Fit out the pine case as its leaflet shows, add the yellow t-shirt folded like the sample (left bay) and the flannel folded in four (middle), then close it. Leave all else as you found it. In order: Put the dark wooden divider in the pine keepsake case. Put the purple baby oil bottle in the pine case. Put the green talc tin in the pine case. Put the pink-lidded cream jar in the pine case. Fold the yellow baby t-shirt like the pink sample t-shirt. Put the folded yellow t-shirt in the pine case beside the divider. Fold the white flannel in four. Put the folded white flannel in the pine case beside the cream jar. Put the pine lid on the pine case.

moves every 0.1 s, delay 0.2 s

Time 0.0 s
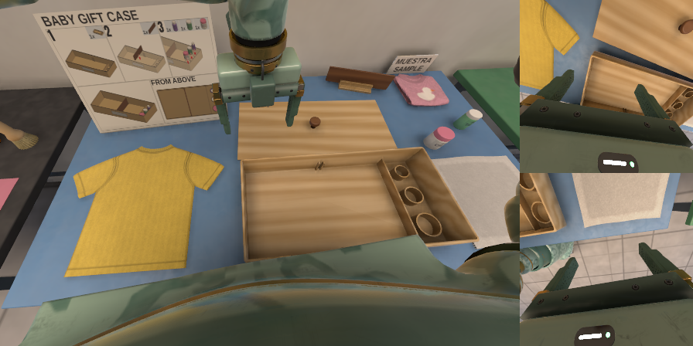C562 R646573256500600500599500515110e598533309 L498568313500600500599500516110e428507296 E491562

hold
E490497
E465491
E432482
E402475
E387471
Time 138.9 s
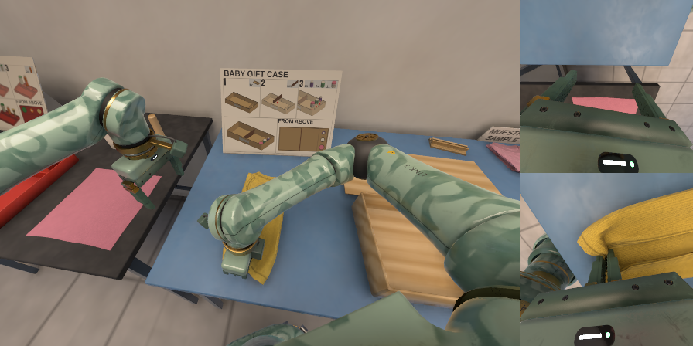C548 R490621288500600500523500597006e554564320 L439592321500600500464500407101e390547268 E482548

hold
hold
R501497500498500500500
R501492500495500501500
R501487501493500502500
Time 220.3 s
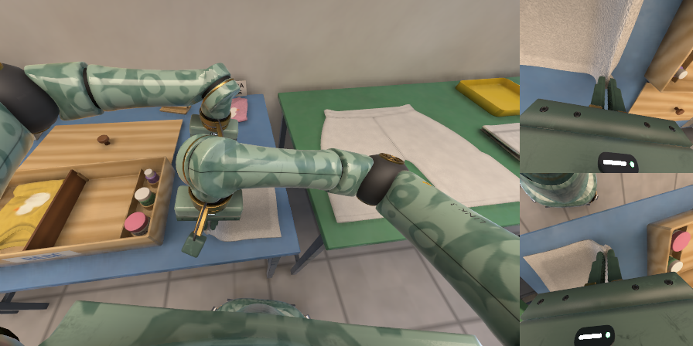C554 R471600289475597498404475490007e553568296 L465601340475597503404475491007e414534309 E504554

R509494501499500504500 L509494501501500504500
R506497500499500502500 L507496500501500503500
R503498500
R501499500500500500500 L501499500
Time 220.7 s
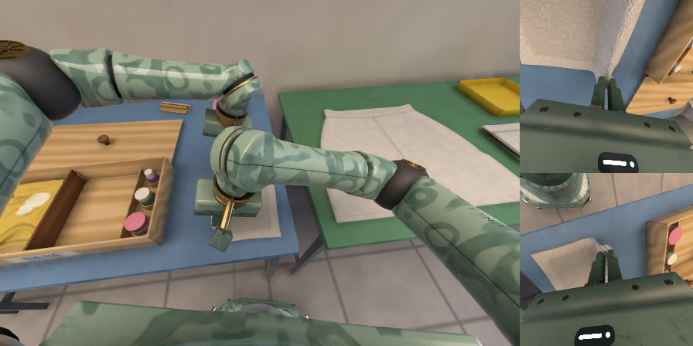C554 R477597289467594497406466491007e562570295 L470598340466594505406467490007e423531311 E504554

R500500499
hold
hold
hold
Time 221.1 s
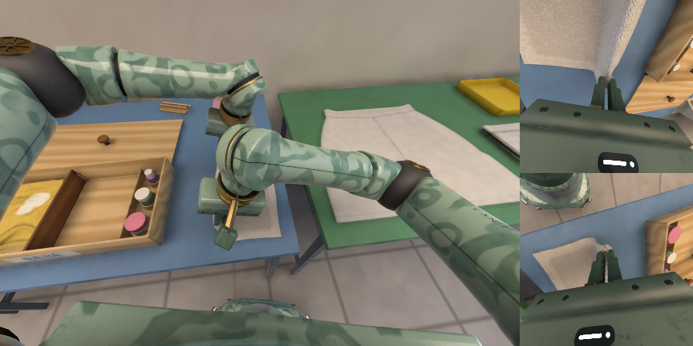C554 R478596290466594497406466491007e564570295 L471597341465594505407466490007e425530311 E504554

R502499500500500501500 L502500500500501501500
R505499500500500502500 L505500500500501502500
R509500500500500503500e512510493 L509499500501501503500
R512501501499500504500 L512499500502501504500
R515500501499500505500 L515500501502501505500
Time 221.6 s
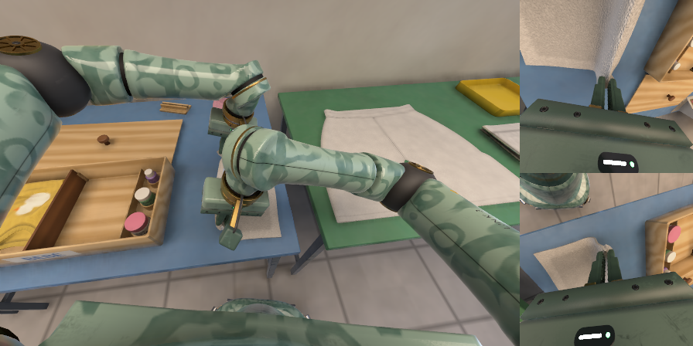C554 R479596290464593497407464491007e565571294 L473597341463593505407464491007e427530311 E504554

R516500501499500506500 L516501502502501506500
R516501501499500506500 L517501502502501506500
R516501501500500506500 L517501501502501506500
R516502501500500506500 L516502501502501506500
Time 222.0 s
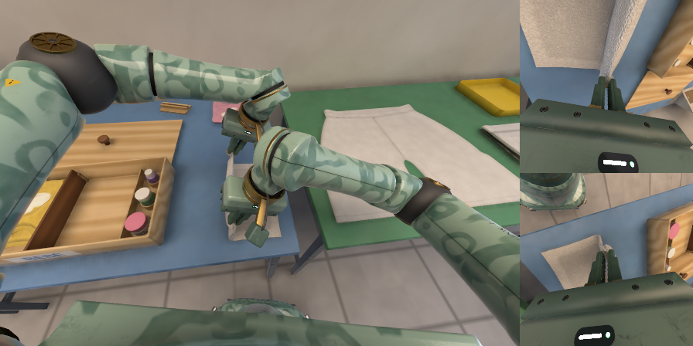C554 R486597290457590496410456491007e574577290 L479598341456589508410456491007e437529312 E504554

R516505501499500506500 L515504501502502506500
R515506501499500506500 L515506501502502506500
R514507501499500506500 L515507501502502506500
R514507501499500506500e517515477 L515507501502501506500
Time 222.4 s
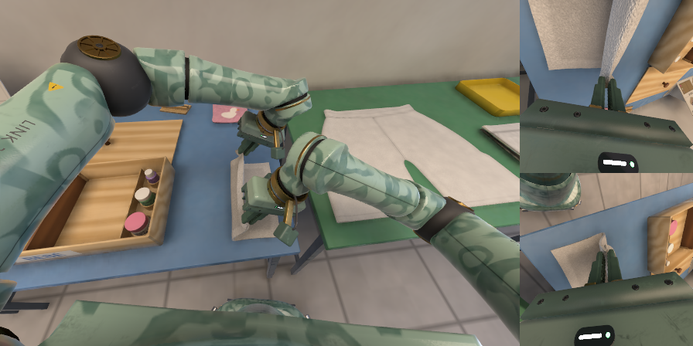C554 R493598291448586495415448492007e584582282 L486599342448584512415448492007e449530311 E504554

R514508501499500506500 L514508501502501506500
R513510501499500505500 L513509501502502505500
R511511501500500504500 L512510501502502504500
R510511501500500503500 L510511501501501504500
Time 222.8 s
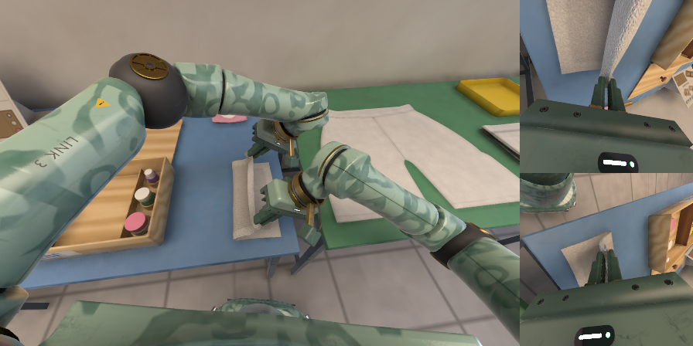C554 R499602292441580494420441492007e592588272 L492603343440579515420441492007e462533308 E504554

R509509501500500503500 L509509501501501503500
R507507501500500503500 L507507500501501502500
R504504500 L505504499501501502500
R502502499 L502502499500501501490
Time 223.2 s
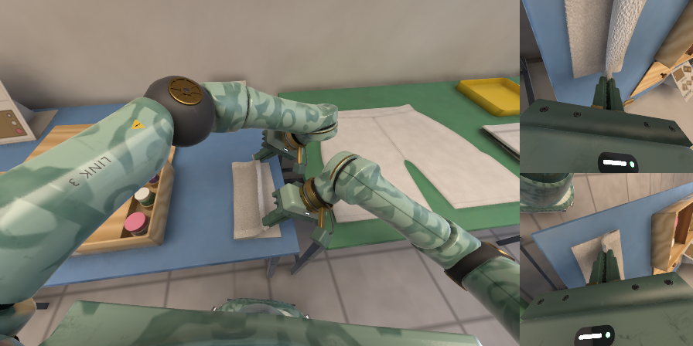C554 R504606292437577494423436492003e597591264 L497607343436575517423437492004e471538305 E504554

hold
hold
L500499500
hold
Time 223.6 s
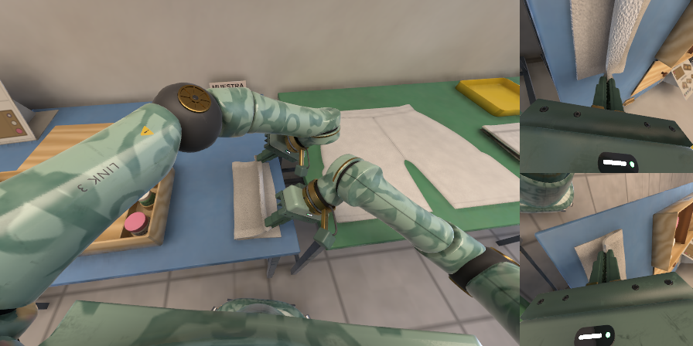C554 R505608292436577494424436492003e598592262 L498608343436574518424436493003e474540303 E504554

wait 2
R501502500500500501500 L501503499501500501500
R503505500 L503506500
R504508500499500501500 L504508500501501501500
R504510500 L504509500501501501500
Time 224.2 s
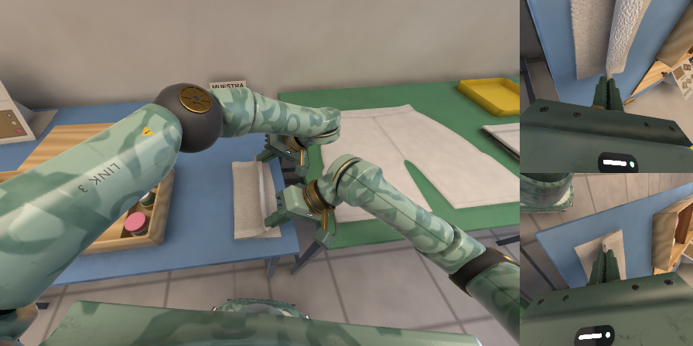C554 R505608292436576494424436492003e598592262 L498609343435574518424435492003e474540303 E504554

R504510500500500501500 L504509500501501501500
R503509500 L504509500
R502507500 L502507499501501500500
R501505500 L501504500501501500500
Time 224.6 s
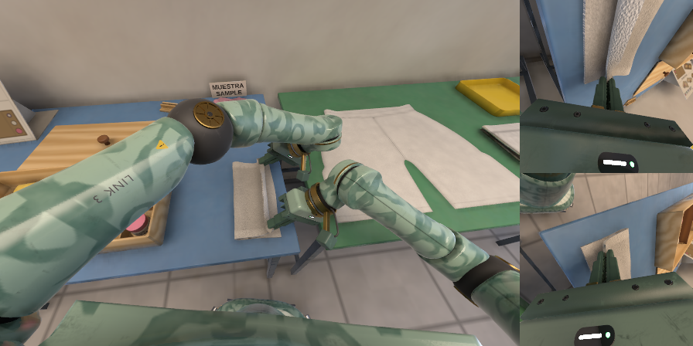C554 R507612292435576493425434492003e600593258 L500613344434573519425435492003e478544301 E504554

L500502500
hold
hold
R500499499500500500511 L500500499500500500511
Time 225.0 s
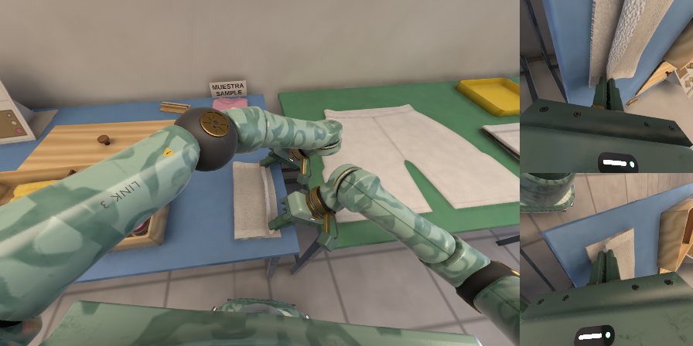C554 R507614293435575493425434492003e600594257 L501615344435573521425435493003e479546300 E504554

hold
R500500500
hold
L500499500
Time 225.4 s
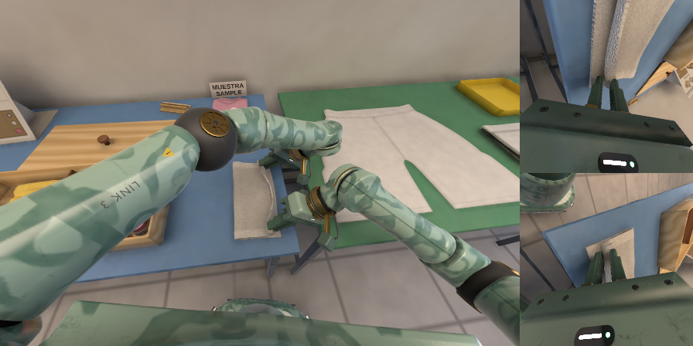C554 R507614293435575493425434492014e600594257 L501615344435573521425435493014e479546300 E504554

R503499500500500498500 L504498500501500498500
R508498500501500496500 L508498500501500496500
R511497500501500493500 L510497501500500494500
R512495500501500492500 L512494501501500492500
R513491501501500491500 L513490501501500491500
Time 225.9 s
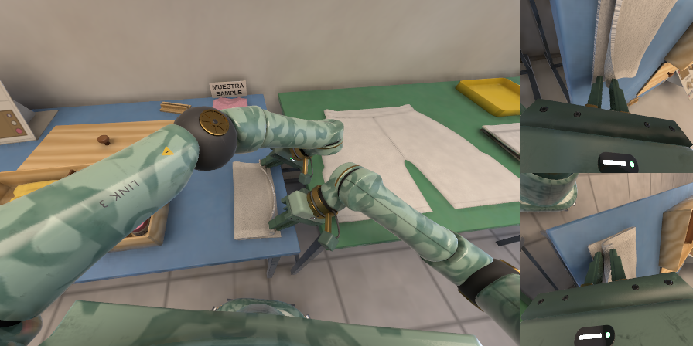C554 R509614293437577493423437492014e601593257 L502615344437574521423437492014e479546300 E504554

R513487501501500491500 L513487501501500491500
R510486501501500492500e501486516 L509486501501500492500
R506488501500500493500 L505487500501500493500
R502493500500500496500 L503492500
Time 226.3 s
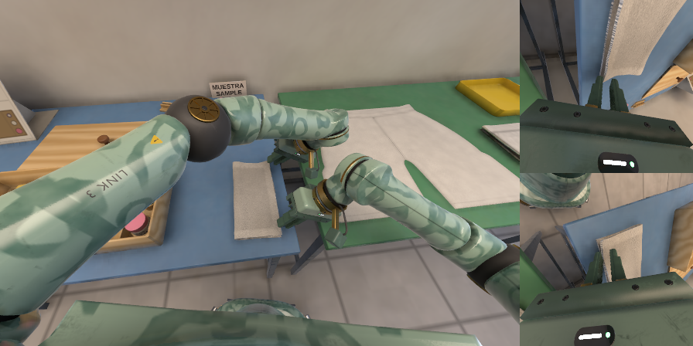C554 R515610293447585495416447491014e604586263 L508611344447582522416447491014e476542302 E504554

L501497500500500498500
R500499499
hold
hold
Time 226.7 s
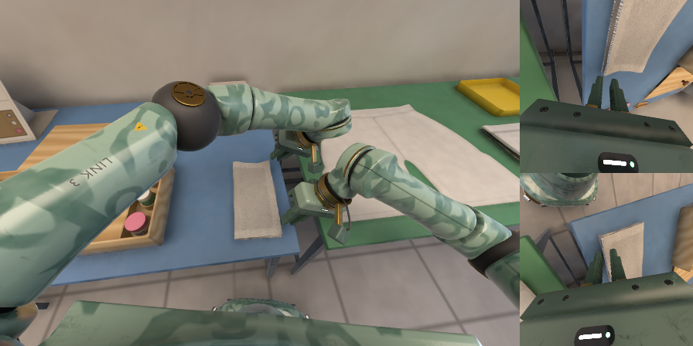C554 R516607294453588496412453491014e604583267 L510608344452585523412453491014e473539304 E504554

hold
R500499500499502499500 L496499498500498499500
R500499500498504498500 L491498495499496496500
R499498499497506498500 L486496493499494493500
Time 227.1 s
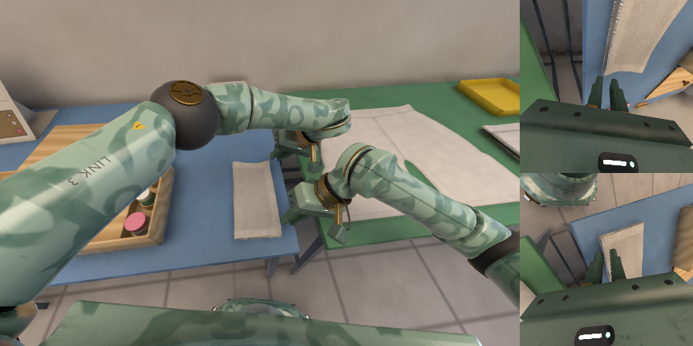C554 R516607293453588495412453492014e603583267 L510608344453585523412454491014e473539304 E504554

R499497499497509497500 L482495492499492492503e464498513
R500497500496511496500 L479494490499490490500
R500497500495512496503 L476494488499489488500
R499497499495513496500 L475493488499489488500
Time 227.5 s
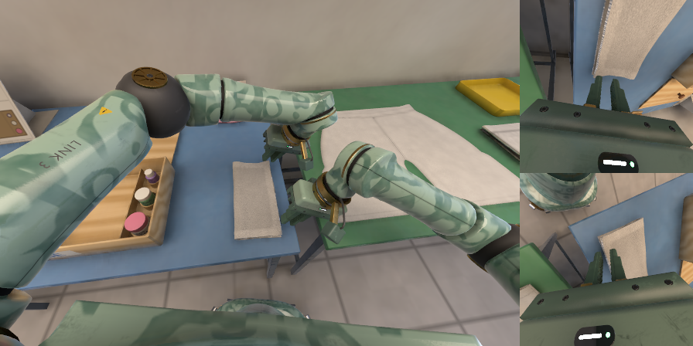C554 R516606293456590497410456504014e603582269 L503606341460590517409463482017e461537309 E504554

R499496499495513496500 L475493487499488488500
R500496499494513496500 L476493487498488488500
R500497500494513496500 L476494488498488488504
R500497500495513495500 L481496485499487490500
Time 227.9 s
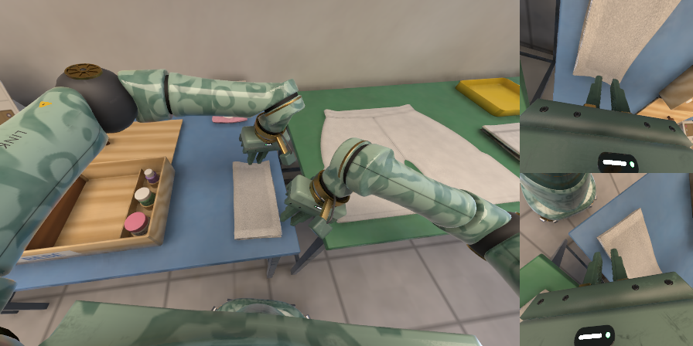C554 R516605293461592498411462526017e603578273 L492603336475596511408480466017e440538312 E504554

R500497499495513495503 L486498482499486492500
R500497499495513496500 L491499480498485494500
R500497499495512496500 L494500478498485495500
R499498499495513496500e495494507 L495501477499484495500
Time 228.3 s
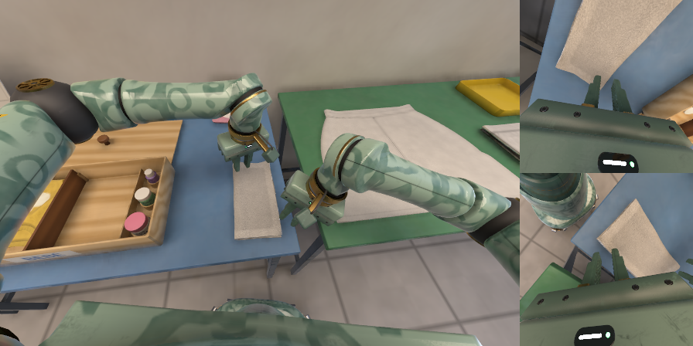C554 R516603293466594498416471546020e601574278 L485601329488599506415493448021e422542310 E504554

R499499499496513496500 L495501477499484495504
R498500500497513496500 L495500478499484495500
R498500500497514496504 L496501478499484495500
R498500500497514497500 L496501478499484495500
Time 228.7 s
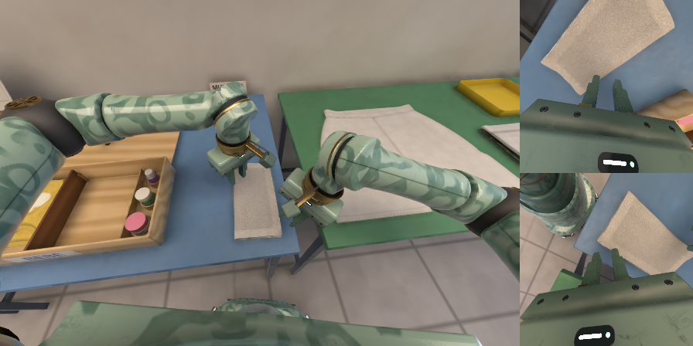C554 R516603293471596498426479564020e600571281 L482602319495600503429498429025e415547308 E504554

R498501499497514497500 L495501478499484495500
R498501499496514496500 L495500478498484495500
R498500499497513496503 L495501478498484495503
R498500499497513496500 L497502479499484495500
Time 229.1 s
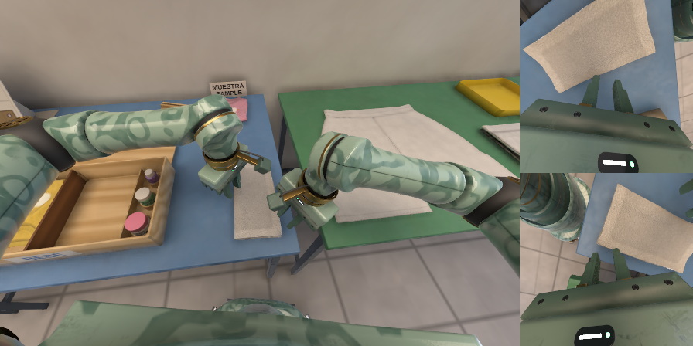C554 R515604293476597499441486579024e597568284 L480602310502600501449502414025e408554304 E504554

R498501499497514496500 L500503480499485496500
R497502499497514497500e493497506 L505504481499484497500
R496503499497514497500 L509507482498483497500
R494505499497514497500 L510508483498483497500
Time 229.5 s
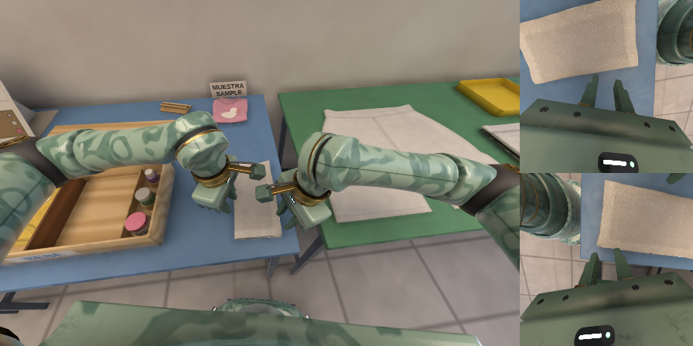C554 R514604293481598499459493591027e595564288 L480604301509600501472503404028e404560300 E504554

R491506499498514498500 L510508484498484498500
R491506499498512498500 L509507485498486498500
R493506500498510498500 L508506486498488498500
R494505500499508499500 L506504490499491499500
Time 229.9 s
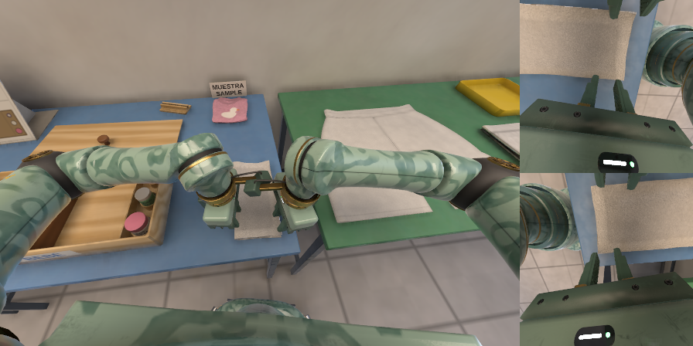C554 R511606293484599499479498598027e591564291 L484607294512599501497502400028e407567299 E504554

R496503499500506499500 L505503493500494499500
R498501499500503500500 L503501496500497499500
hold
R500500500500500500500
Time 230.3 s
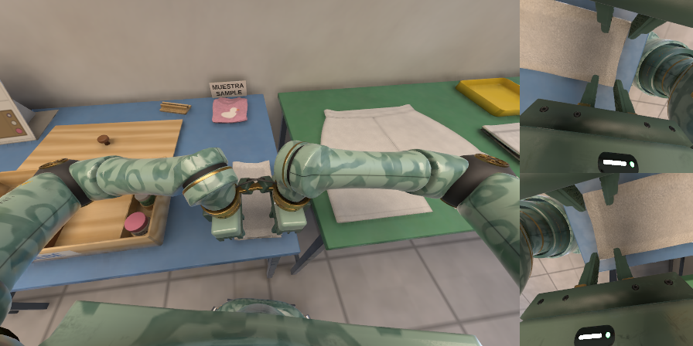C554 R508608293486599499490500599027e587563292 L487609290514599502509500400028e409571297 E504554

hold
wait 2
R500501499 L500502500
R500504499 L500505500
R501507499 L500508499
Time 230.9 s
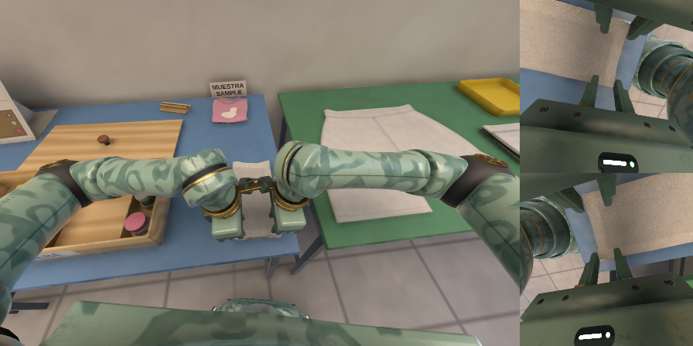C554 R508609293486599499490500599027e587564292 L487609290514599502510500400028e409572297 E504554

R501510499e501511494 L500509499
R501512499 L500512499
R501513499 L500514499
R500513499 L500513500
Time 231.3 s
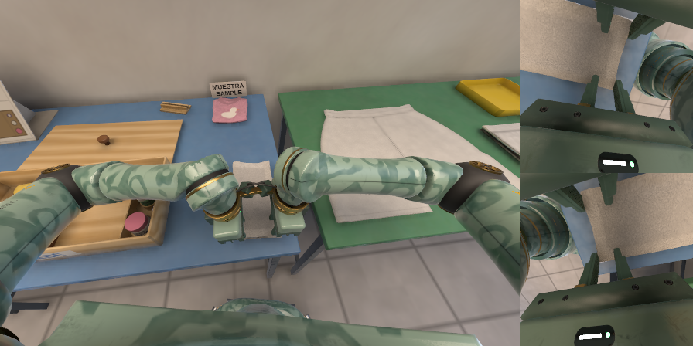C554 R509612293486599499490500599027e587567291 L487613290514599502510500400028e409574296 E504554

R500511499 L500510500
R500508500 L500508500
R500505499 L500505500
R500503500 L500503499
